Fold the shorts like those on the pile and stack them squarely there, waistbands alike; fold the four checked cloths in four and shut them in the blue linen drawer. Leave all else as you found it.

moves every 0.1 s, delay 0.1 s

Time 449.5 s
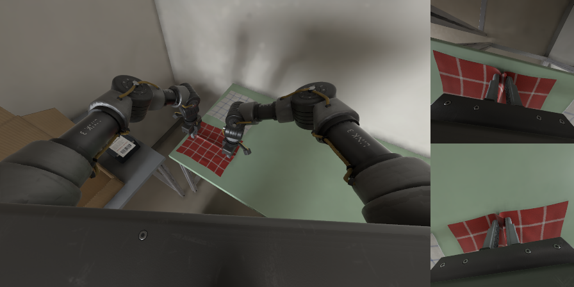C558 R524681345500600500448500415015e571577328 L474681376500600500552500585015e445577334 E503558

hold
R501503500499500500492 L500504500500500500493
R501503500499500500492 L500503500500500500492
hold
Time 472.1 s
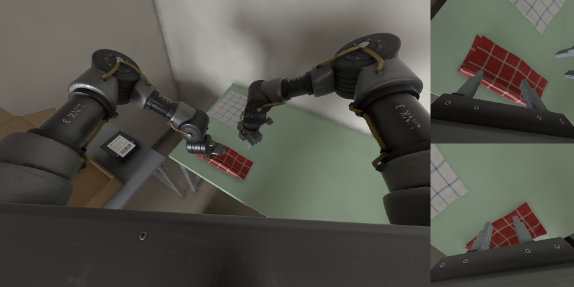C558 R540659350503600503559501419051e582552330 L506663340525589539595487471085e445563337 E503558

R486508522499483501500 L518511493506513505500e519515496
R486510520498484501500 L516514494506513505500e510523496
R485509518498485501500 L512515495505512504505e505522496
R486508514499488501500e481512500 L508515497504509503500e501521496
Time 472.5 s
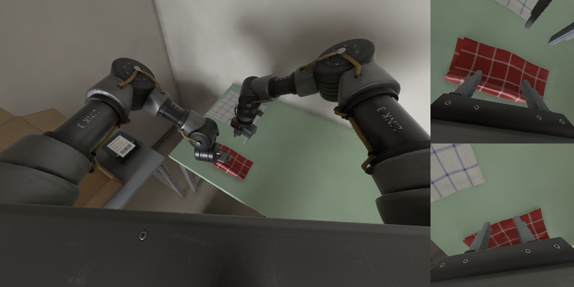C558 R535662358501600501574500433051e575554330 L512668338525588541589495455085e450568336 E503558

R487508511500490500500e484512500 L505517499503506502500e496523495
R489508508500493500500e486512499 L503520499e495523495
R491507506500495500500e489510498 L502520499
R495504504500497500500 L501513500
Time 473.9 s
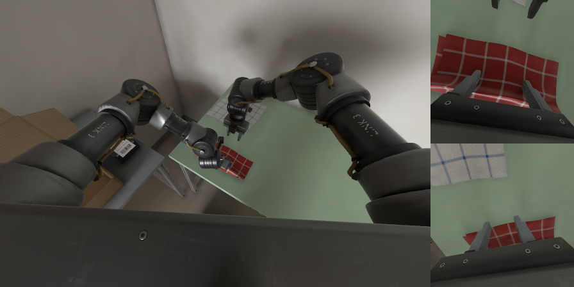C558 R529667363500600499585500447051e566561330 L515678337526587542585500447090e450579333 E503558

L500504499
L500504500
L500504500
hold
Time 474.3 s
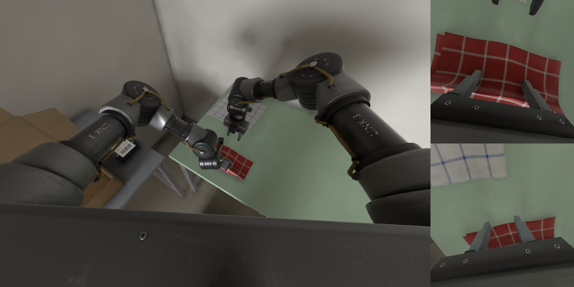C558 R529667363500600499585500447051e566561330 L515679337526587542585500447090e450580333 E503558

L500502500
hold
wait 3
L499501499
L498500498
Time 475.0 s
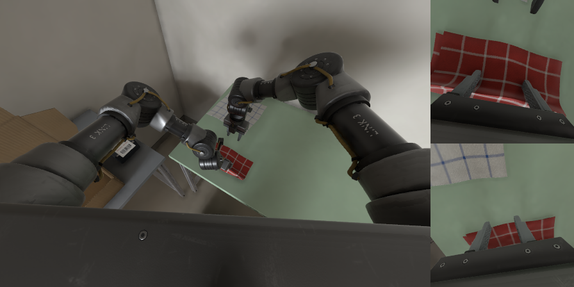C558 R529667363500600500585500447051e566561330 L515680337526587542585500447090e450581332 E503558

L497501497
L495501497
L494501496
L494501495
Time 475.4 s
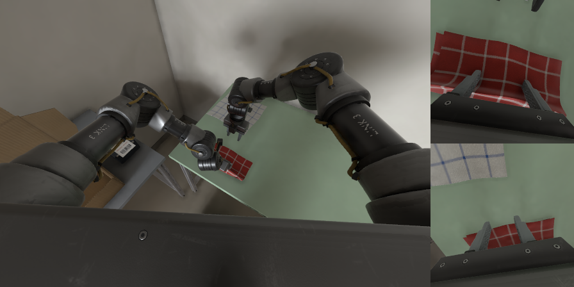C558 R529667363500600500585500447051e566561330 L513680336527587542585500447090e448581333 E503558

L494500495
L494501495
L494501495
L494501495
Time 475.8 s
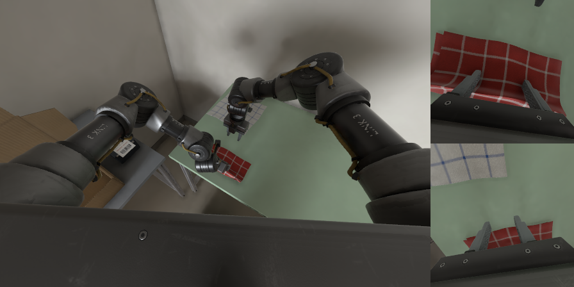C558 R529667363500600499585500447051e566561330 L511680334527587542585500447090e447581333 E503558

L494501496
L495501496
hold
L498501498
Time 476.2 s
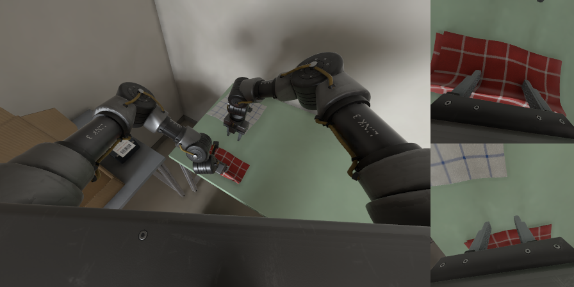C558 R529667363500600500585500447051e566561330 L509680332527587542585500447090e446581333 E503558

hold
hold
hold
R496501496 L499500500
R492503491 L499498499500501500507e494503499
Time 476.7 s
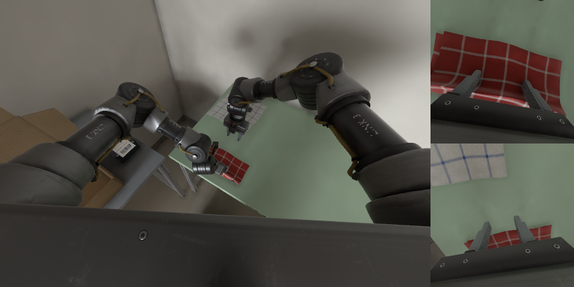C558 R529667363500600500584500447051e566561330 L509680332527587542585500447090e445581333 E503558

R487505486 L498497498e492504499
R485505484501500500500 L497497497500500500509
R484507482 L497497497500500500500
R485508480 L496498496
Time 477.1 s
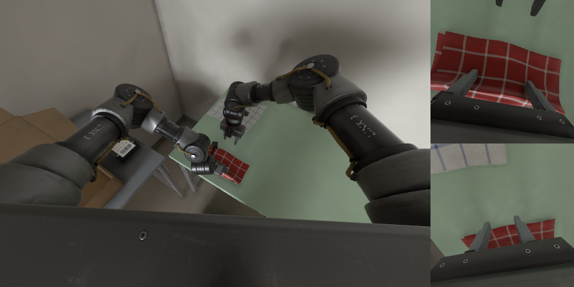C558 R523669357500600500584500446051e565562330 L508679331527587542584500446102e443582332 E503558

R485511478 L495499496
R485512478 L494500495500500500506
R487513483 L495500495
R491514488 L496500496e492506498
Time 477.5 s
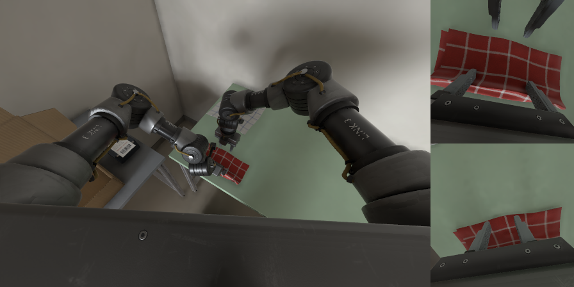C558 R518673350500600500584500446051e562565329 L506679330527587542584500446108e442582332 E503558

R496515493 L498500497e490509497
R499515497 Le491509497
R499510499 L500500499
R500504500
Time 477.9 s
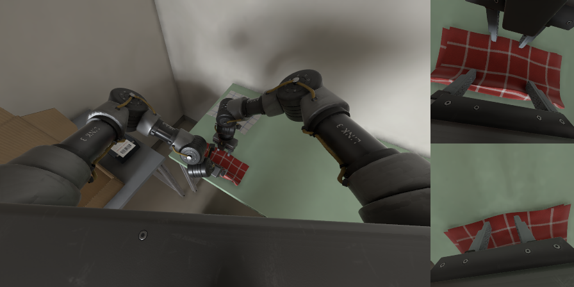C558 R516679347500600500584500446051e560570328 L505679329527587542584500446108e439585331 E503558

hold
R500500499
hold
R499501500
R499502499
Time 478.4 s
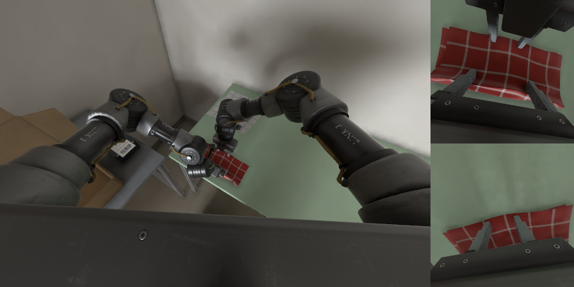C558 R516679347500600500584500446051e560570328 L505679328527587542584500446108e438585331 E503558

R499504499
R499504499
R499505499
R498504499
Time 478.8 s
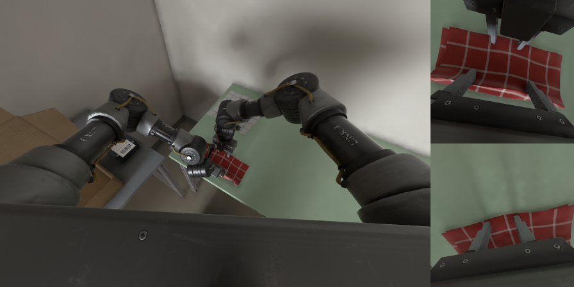C558 R516680347500600500584500446051e559571328 L505679328527587542584500446108e438585331 E503558

R499504499
hold
R500503500
R500502500
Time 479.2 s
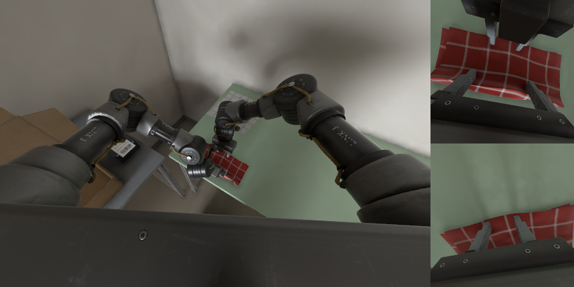C558 R515681347500600500584500447051e559572328 L505679329527587542584500446108e438585332 E503558

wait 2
L499500499
L498499497
L496499495
L496499494
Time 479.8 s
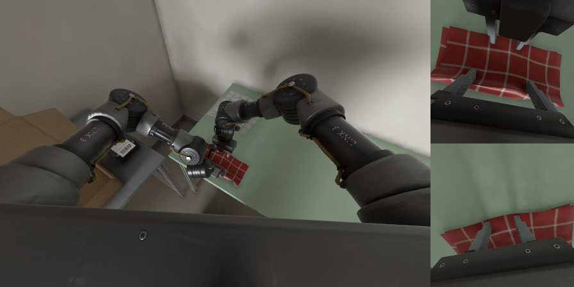C558 R515681347500600500584500447051e559572328 L505678328527587542584500446108e438585331 E503558

L496500494
L496500494
L495500493
L495500493
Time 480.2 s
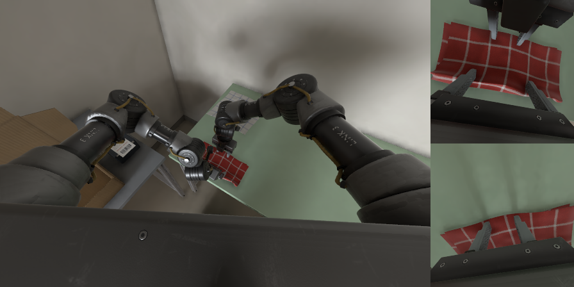C558 R515681347500600500584500447051e559572328 L503678325527587542584500446108e437586331 E503558

L495501493
L495501492
L495500492
L495500493
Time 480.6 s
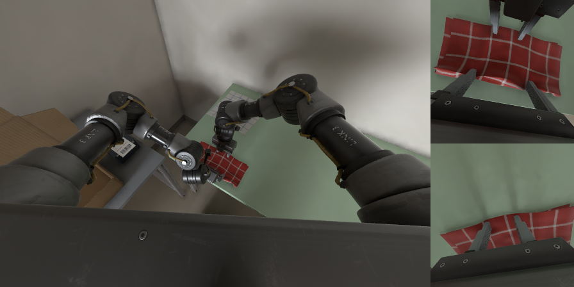C558 R515681347500600500585500447051e559572328 L501678322527587542584500446108e436587331 E503558

L496501494
L496501494
L497501495
L497501496
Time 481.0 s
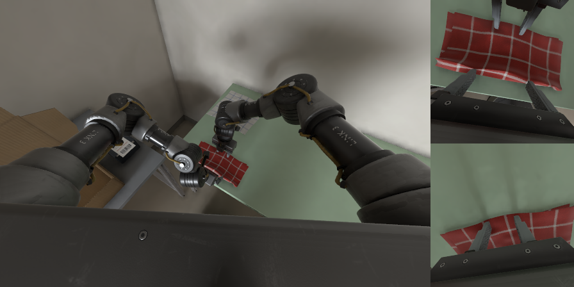C558 R515681347500600500584500447051e559572328 L499679320527587542584500446108e435588330 E503558

hold
L499500499
hold
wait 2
R499500500 L501495501
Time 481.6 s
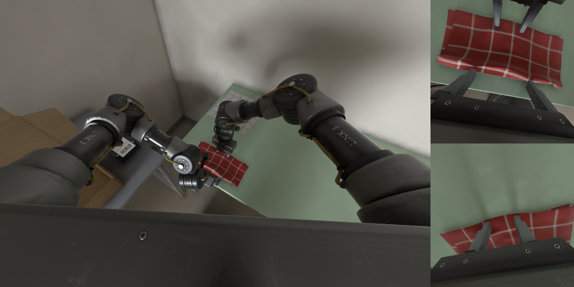C558 R515681347500600500584500447051e559572328 L499679319527587542584500446108e435589330 E503558

R500497500 L501490501
R500496500 L502487502
R501495501 L502489503
R501496502 L505493506
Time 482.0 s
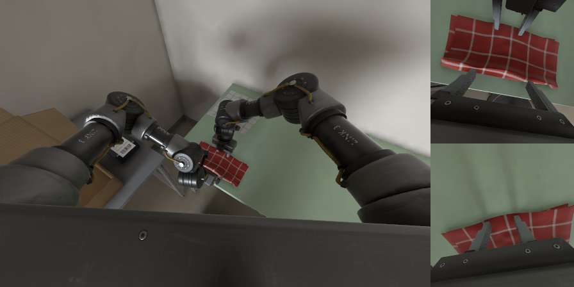C558 R515680347500600500584500447051e559571328 L499675319527587542584500446108e436587331 E503558

R502498503 L507497510
R502500504 L509499514
R502500504 L510500516
L508505512
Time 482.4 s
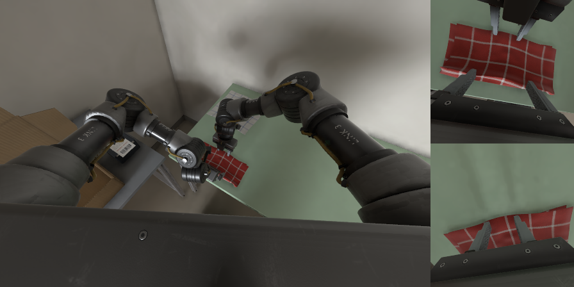C558 R516679348500600500585500447051e559571328 L503674324527587542584500446108e437585332 E503558

R501500501 L504510507
L499511499
L495507492
L493505488
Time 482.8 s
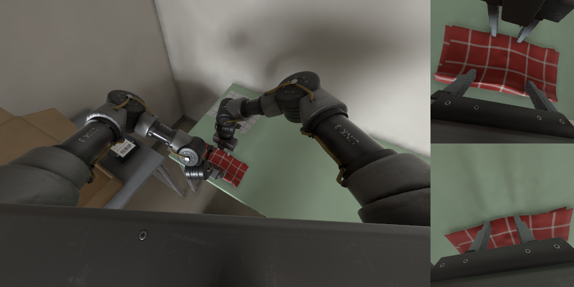C558 R516679349500600500585500447051e559571328 L503677325527587542584500446108e437586331 E503558

L492504488
L493504489
L495504492
L497503495
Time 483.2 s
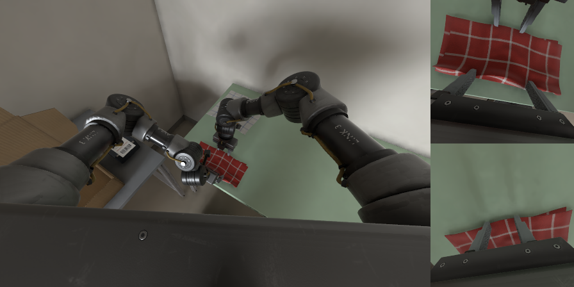C558 R516679349500600500584500446051e559571328 L500679321527587542584500446108e435589330 E503558

hold
hold
hold
R500499499 L500497499499500500494
L499493498499500500490
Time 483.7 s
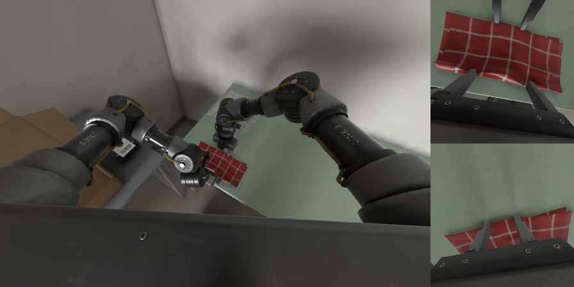C558 R516679349500600500584500447051e559571328 L500679320527587542584500446108e434590329 E503558

R499498498499501501500 L499490498500500499490
R499498498 L499490499501500500474
R499499497 L500493500
R498500497 L501495501500500500466
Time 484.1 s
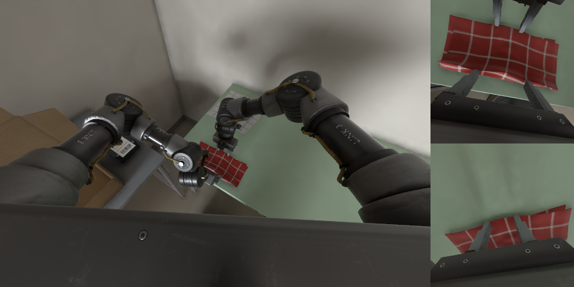C558 R516679348499600499584500446051e560570328 L500675319527587542584500446098e435588330 E503558

R498500496 L502498503
R497500496 L503499505500499500460
R497500496 L504500506500499500460e504496502
R498501497 L504501505500500500465e503496502
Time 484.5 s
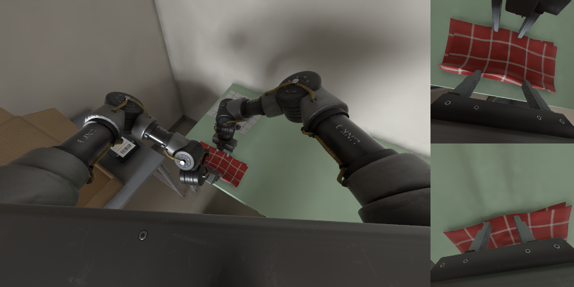C558 R515679347499600499584500446051e560571328 L500675321527587542585500447082e435587330 E503558

R499501497 L503503503
R499501498 L502506502500500500490
R499501498 L501507502
R499501499 L500506501
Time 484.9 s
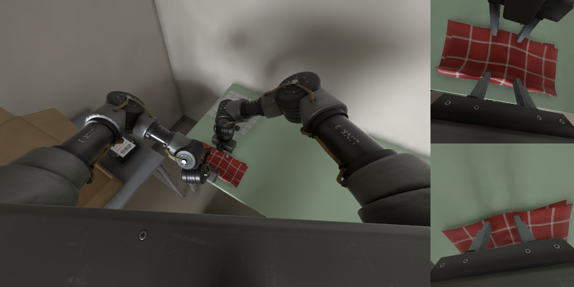C558 R515679346499600499584500446051e560571328 L501677322527587542585500447050e436587331 E503558

L500504500
hold
hold
hold
R500501500 L500500500
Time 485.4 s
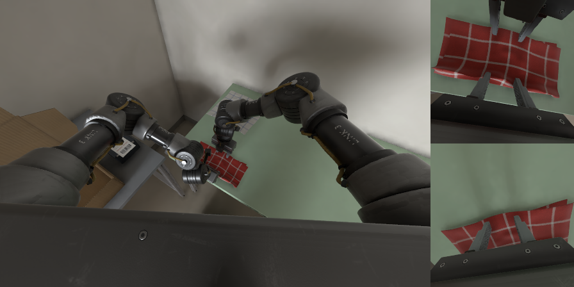C558 R514679345499600499584500446051e559571328 L501678322527587542585500447050e435588330 E503558

R500502500 L500501501
R500504500 L501503501
R500504500 L501504501
R500504499 L501504501
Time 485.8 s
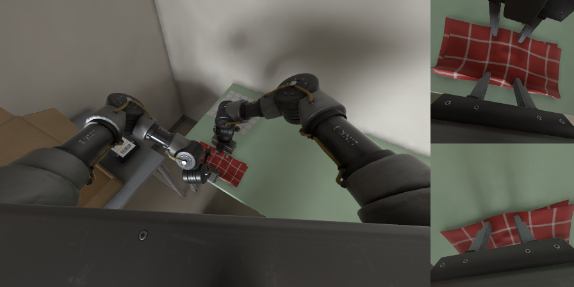C558 R514681346499600499584500446051e559572328 L502679323527587542585500447050e435588330 E503558

R500504499 L501503501
R500504500 L501503501
L501502501
L500503502
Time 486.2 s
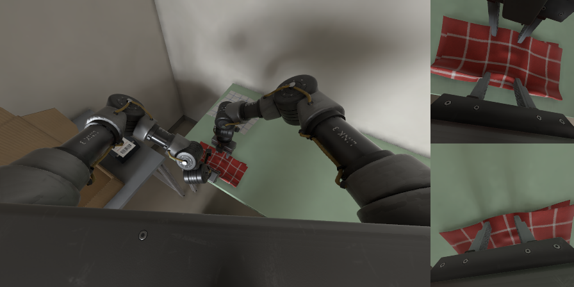C558 R514681346499600500584500446051e559573328 L502680323527587542585499447050e435589330 E503558

hold
hold
R500503500
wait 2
R500503500500500500494 L500502501499500500495
hold
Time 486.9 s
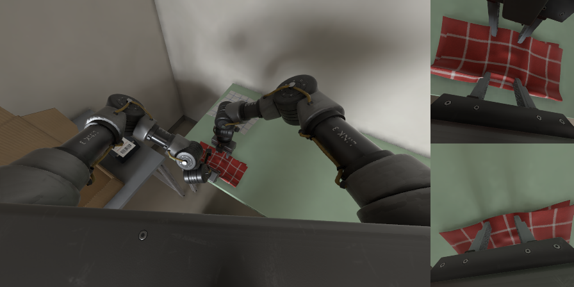C558 R514681346499600500584500446051e559573328 L502680324527586542585499447050e435589330 E503558

hold
hold
hold
R500502500
R500503500500500500495 L500503501500500500495
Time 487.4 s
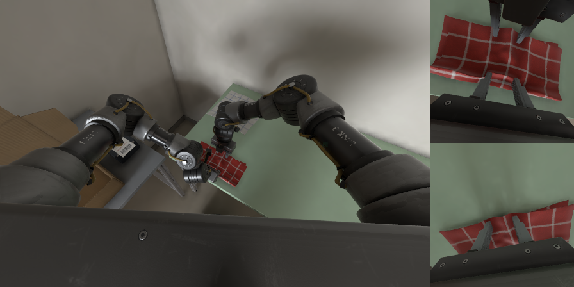C558 R514681346500600500584500446045e559573328 L502680324527587542585499447045e435589330 E503558

hold
L500502500
hold
R500503500500500500495 L501502500500500500494
hold
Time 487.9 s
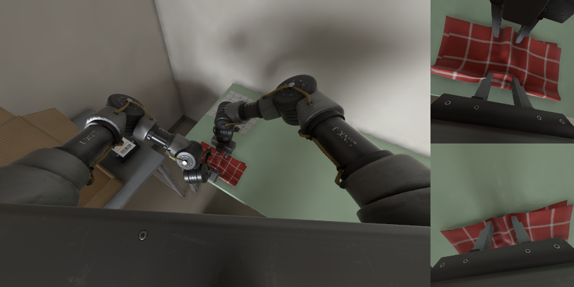C558 R514681346500600500584500446040e559573328 L502680324527587542585500447040e435589330 E503558

L501503500
R501502500
R501503500499500500494 L500502500499501500495
hold
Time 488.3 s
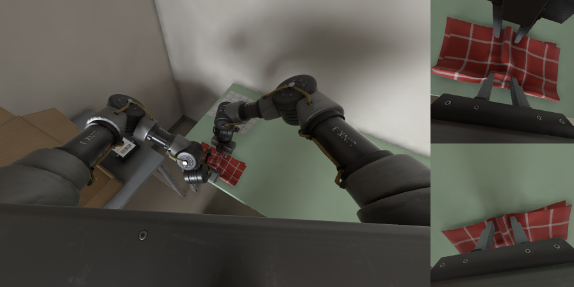C558 R514681346500600500584500446030e559573328 L502680324527586543585500447030e436589330 E503558

L500503501
hold
R500503500500500500495 L500502501500500500495
hold
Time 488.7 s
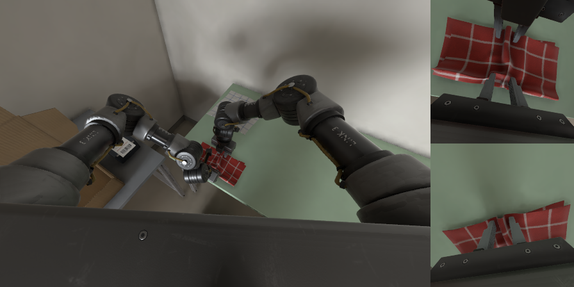C558 R514681346500600499584500446025e559573328 L502680324527586542584500446025e435589330 E503558

hold
L500503500
R501503500500500500495 L500503500499500500495
hold
hold
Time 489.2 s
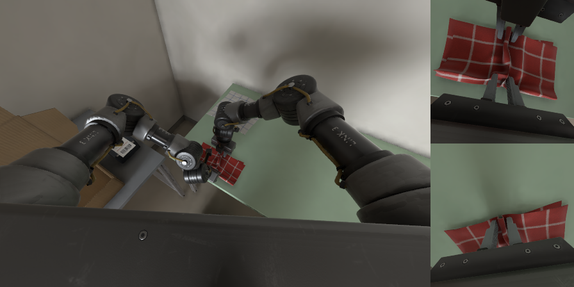C558 R514681346500600500584500446021e558573328 L502680324528586542584499446021e435589330 E503558

hold
R501502500500500500494 L500503500500500500494
hold
R500503501
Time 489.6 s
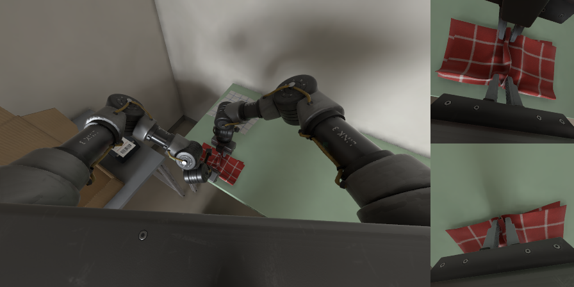C558 R514681346500600500584500446015e559573328 L502680324528586542584499446016e435589330 E503558

hold
R501503500500500500493 L499502500499500501492
R501503500500500500493 L499503501499500501492
R501503500500500500495 L500503501499500500495
R501503500499500500495 L499503501500500500495
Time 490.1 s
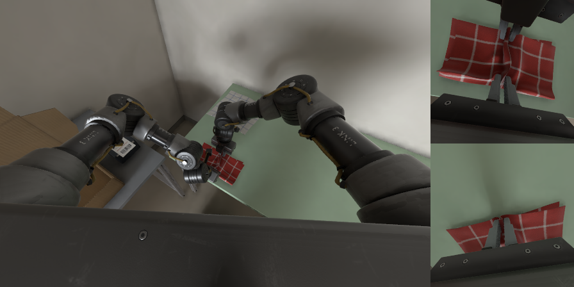C558 R514681346500600500584500446010e559573328 L502680324527587542584499446009e435589330 E503558

hold
hold
R500503500500500500500
hold
hold
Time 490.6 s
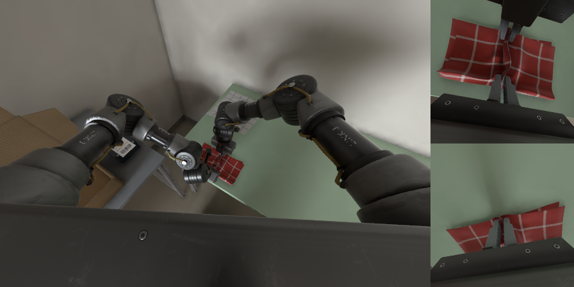C558 R514681346500600500584500446009e559573328 L502680324528586542584499446007e435589330 E503558

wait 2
R501499501 L499498500
R501495501 L499494501
R501490501 L500490501
R500486500 L500487500
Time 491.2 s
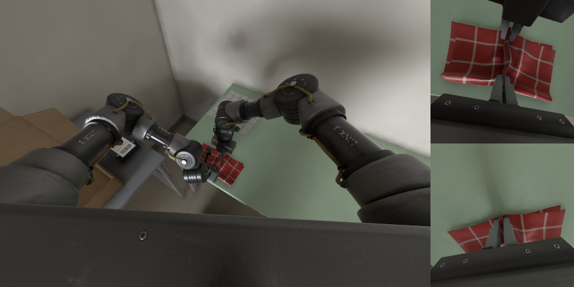C558 R514680345500600499584500446009e559572328 L502679324527587542584499446004e435588330 E503558

R501484499 L500485499500499501500
R501483499500499499500 L499484499
R501482500 L500483499500500501490
R501482500 L500482500
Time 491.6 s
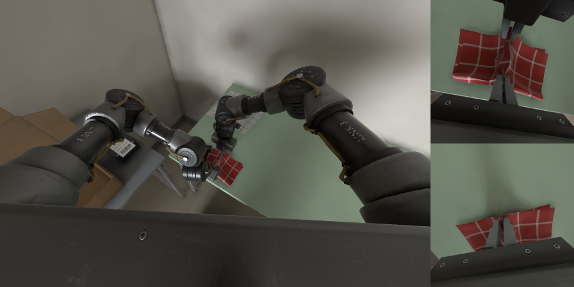C558 R515673346500600500585500447009e561568329 L502673323527587542585500447004e436585331 E503558

R501481499 L500481500
R501480499 L500480499
R501480498 L500480498
R501479499 L501480499
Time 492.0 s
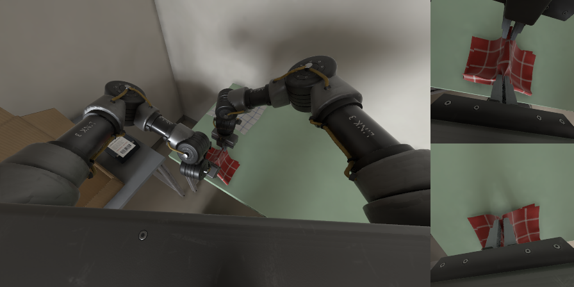C558 R515666345500600500585500447009e563562330 L502665323527587542584500446003e439580333 E503558

R501480498 L501480499
R501480499 L501480499e515477505
R501481498 L501481498e518472506
R501480498 L501481498e521466505
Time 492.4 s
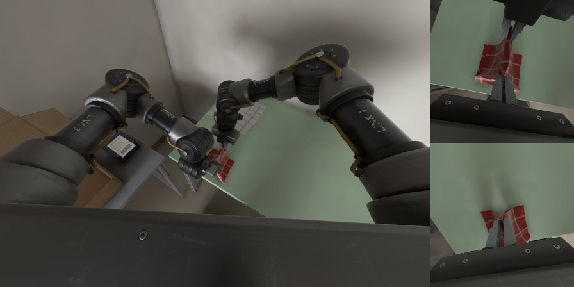C558 R515657345500600500585500447009e565555330 L502656322527587542584500446003e446570335 E503558

R501482498 L501482498e518470503
R502482498 L501482498e516471503
R502484498 L500484498e515472501
R501486498 L500485498e514474501
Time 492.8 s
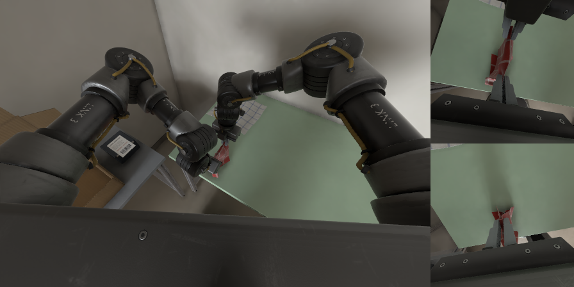C558 R516651344500600500585500447009e566551331 L503650322526587542584500446003e451561336 E503558

R501488498 L501488498e512480499
R500489498e502489499 L501489499e507483499
R500493499 L501493500e504490499
R500497500
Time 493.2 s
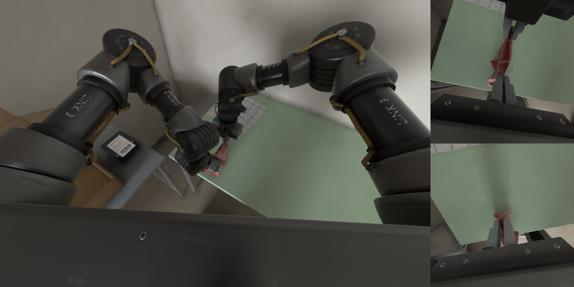C558 R516646343500600500585500447009e568547330 L503645321526587542584500446003e456552336 E503558

R500500500500500500500
R500500500 L500500500
hold
hold
